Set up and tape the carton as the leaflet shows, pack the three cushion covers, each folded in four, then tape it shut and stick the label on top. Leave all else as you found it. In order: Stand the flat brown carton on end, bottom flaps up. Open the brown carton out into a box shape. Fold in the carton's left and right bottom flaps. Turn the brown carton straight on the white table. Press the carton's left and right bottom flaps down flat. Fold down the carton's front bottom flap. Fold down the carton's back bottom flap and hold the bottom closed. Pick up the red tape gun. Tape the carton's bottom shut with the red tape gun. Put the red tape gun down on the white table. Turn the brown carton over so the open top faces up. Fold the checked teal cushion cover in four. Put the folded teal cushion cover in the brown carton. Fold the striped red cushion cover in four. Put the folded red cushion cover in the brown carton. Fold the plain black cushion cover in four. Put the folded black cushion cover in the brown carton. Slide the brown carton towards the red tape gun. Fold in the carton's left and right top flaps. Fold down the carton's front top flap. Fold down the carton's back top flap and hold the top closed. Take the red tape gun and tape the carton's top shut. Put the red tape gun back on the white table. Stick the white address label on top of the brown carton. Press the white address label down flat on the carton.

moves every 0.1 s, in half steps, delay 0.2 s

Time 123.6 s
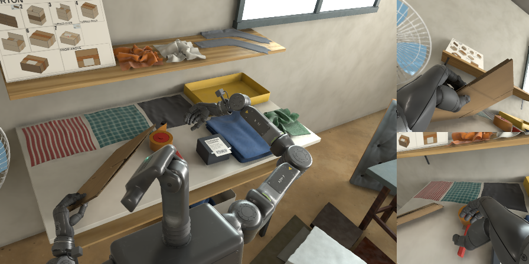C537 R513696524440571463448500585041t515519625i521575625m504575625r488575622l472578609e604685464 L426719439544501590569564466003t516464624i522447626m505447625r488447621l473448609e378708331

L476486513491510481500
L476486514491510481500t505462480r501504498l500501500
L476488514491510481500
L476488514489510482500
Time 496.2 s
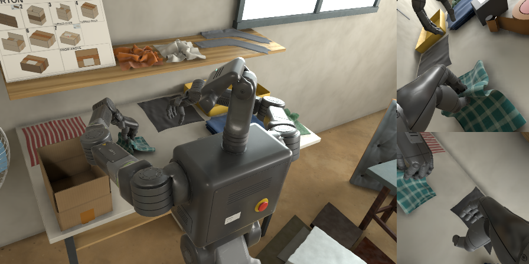C537 R497719564500600500426500568044t515517624i521576625m504576625r487577622l473579609e592675529 L450735542500600500423500436001t514467625i522452625m503450625r487453622l472425609e438674453

L505456485500502500500l500501500
L505456483l500501500
L505458481500502498500l500501500
L507458481500504498500l500501500
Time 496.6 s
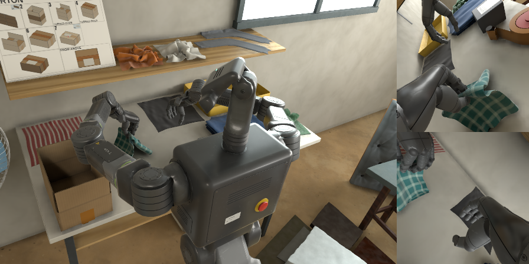C537 R497719564500600500426500567044t515517624i521576625m504576625r487577622l473579609e592675529 L450727540499600500422500437001t514467625i522452625m503450625r487453622l472426609e434671451

L509458480500504500500t503475492l500501500e481476485
L508460478500504500500l500501500e481474485
L508462476
L505468481500502500500t503475491m501507497l500501500
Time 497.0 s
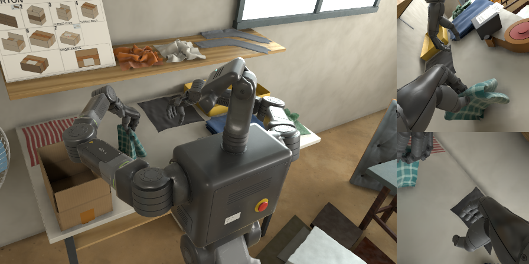C537 R497719564500600500426500567044t515517624i521576625m504576625r487577622l473579609e592675529 L452718535500600500421500439001t514466625i522451625m503449625r487453622l472427609e428666446

L503476485500502500500i498512495
L503486491l500501500
hold
L502498498i495511495l501501500
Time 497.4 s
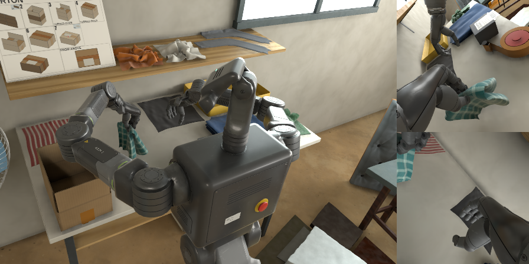C537 R497719564500600500426500567044t515517624i521576625m504576625r487577622l473579609e592675529 L453713533500600500420500440001t515466625i524452625m504449626r487453622l472428609e426664444

Ll501501500
hold
Li498514494l500501500
hold
